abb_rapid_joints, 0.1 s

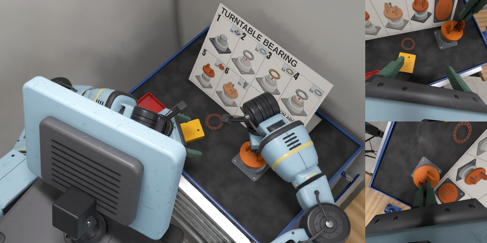R joints 103 34 -87 93 -87 95 -65, 483 -164 136, 1 -1 -100, 82 57 0, 5. L joints 78 29 -69 124 -126 83 45, 416 9 122, 44 -41 -80, -68 -74 0, 106. Torso joints 511. Base. Camera -36 -322 1332, 35 28 -89, 53 -85 -6
T_ROB_R: MoveAbsJ [103.2,33.7,-87.1,93.5,-87.1,95.3,-65.0], vmax, fine, tool0;
T_ROB_R: g_MoveTo 4.6;
T_ROB_L: MoveAbsJ [78.2,28.6,-68.9,124.5,-126.3,83.2,45.4], vmax, fine, tool0;
T_ROB_L: g_MoveTo 106.4;
Set_torso [510.9];
Set_base [0.0,0.0,0.0];

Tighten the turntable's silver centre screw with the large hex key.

T_ROB_R: MoveAbsJ [103.0,33.3,-87.2,92.8,-87.2,95.2,-36.3], vmax, fine, tool0;
T_ROB_R: g_MoveTo 0.4;
T_ROB_L: MoveAbsJ [78.3,28.5,-68.9,124.4,-126.2,83.2,45.4], vmax, fine, tool0;
